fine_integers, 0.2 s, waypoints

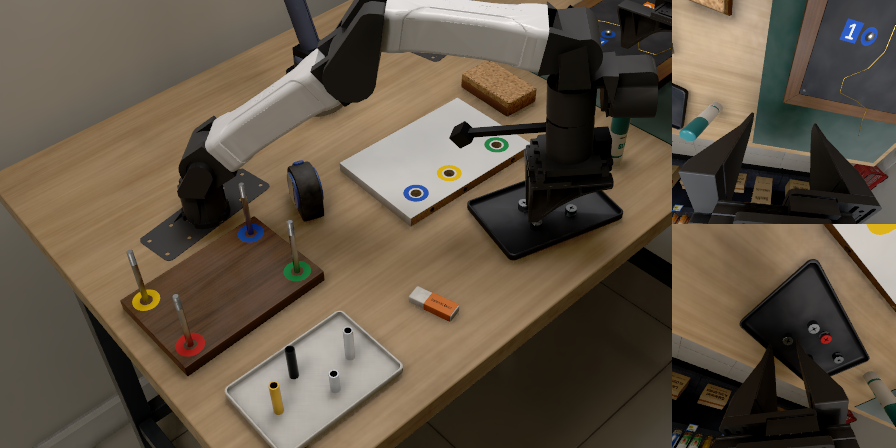R 442 -50 47, 8 3 -100, -62 78 -3, 30. L 399 297 126, 5 1 -100, 10 99 1, 75. Camera 835 -793 826, -52 50 -70, 74 67 -7
44193,-4980,4679,-10068,28837,-50,3030,39921,29696,12634,1613,30903,158,7500

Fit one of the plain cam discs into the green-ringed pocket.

44338,-4580,3647,-10091,28914,261,3030,39920,29684,12632,1618,30904,158,7500
